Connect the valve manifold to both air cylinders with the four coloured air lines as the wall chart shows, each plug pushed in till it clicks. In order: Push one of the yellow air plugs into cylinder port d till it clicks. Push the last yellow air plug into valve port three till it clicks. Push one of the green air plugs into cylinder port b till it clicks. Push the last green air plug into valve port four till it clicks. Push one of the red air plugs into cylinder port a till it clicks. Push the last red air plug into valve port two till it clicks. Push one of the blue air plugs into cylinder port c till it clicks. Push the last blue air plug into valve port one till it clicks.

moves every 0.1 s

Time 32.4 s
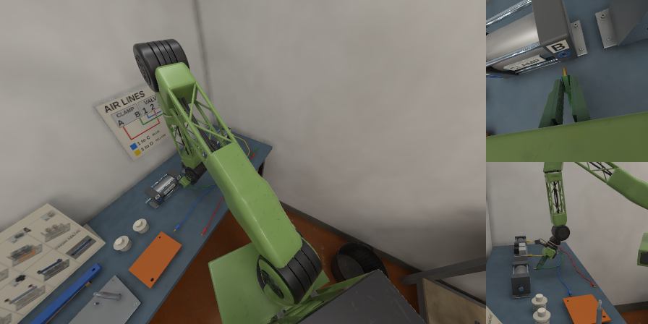C547 R414709395448583521552511585013e446540383 E477547

hold
hold
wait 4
R498500504
R495500508499500499500
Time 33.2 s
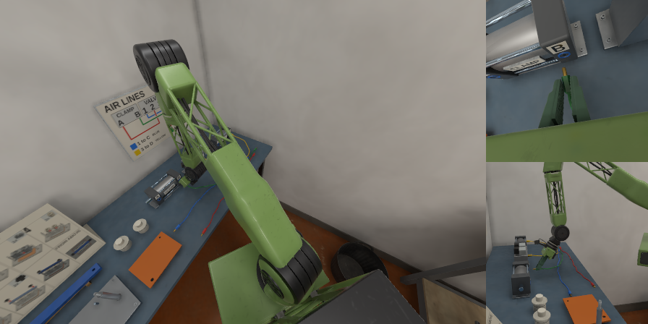C547 R414709396448583521552510585013e446541384 E477547

R493500509
R492499506
R492500505
R491500505
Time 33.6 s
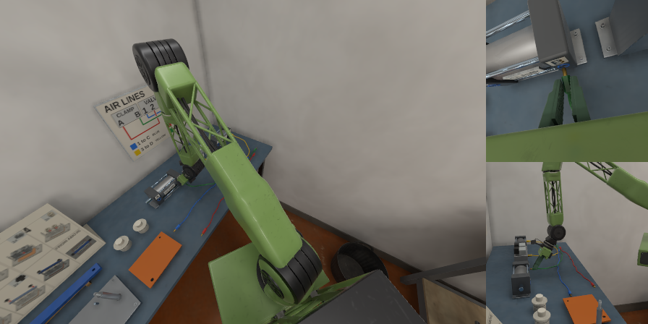C547 R411709399449584520552511585013e445540383 E477547

R491500506500501500500
R490499506
R490500506
R491500505
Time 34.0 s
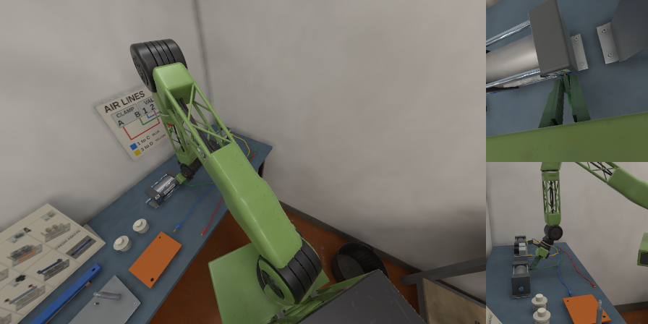C547 R408709401450584520552511585013e444540382 E477547

R492500505
R495500503
R498499501
R502499499
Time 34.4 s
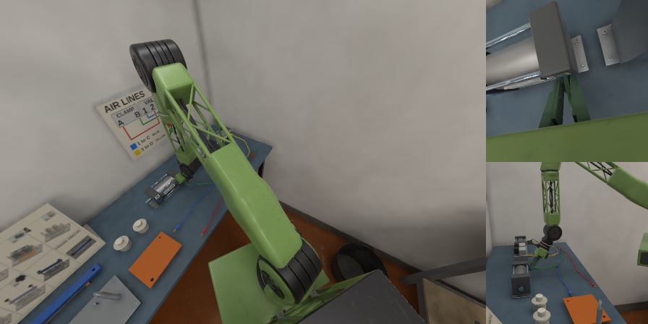C547 R407709401450584520552511584013e444540382 E477547

hold
R502499498
hold
hold
R500500500500500500500
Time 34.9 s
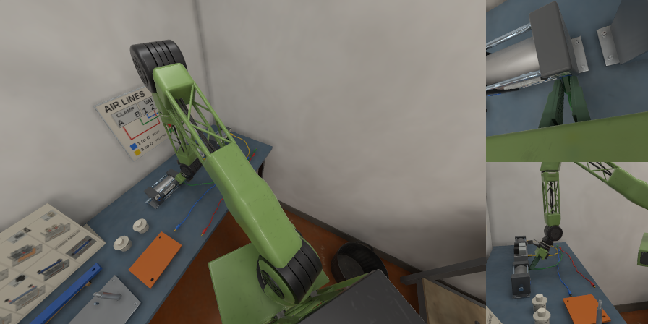C547 R407709401449583521552511584013e444541382 E477547

hold
hold
hold
R500500500500500500511
hold
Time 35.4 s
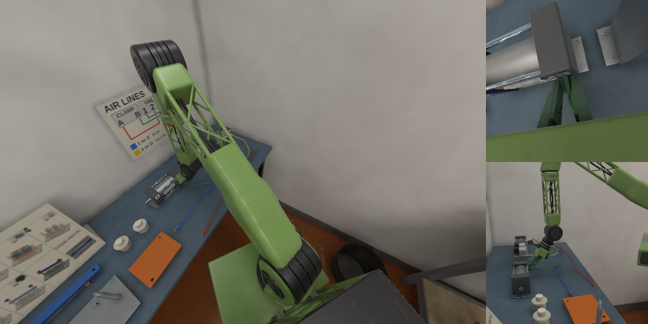C547 R407709401449583521552511585022e444541382 E477547

hold
hold
R502495499
R506484497
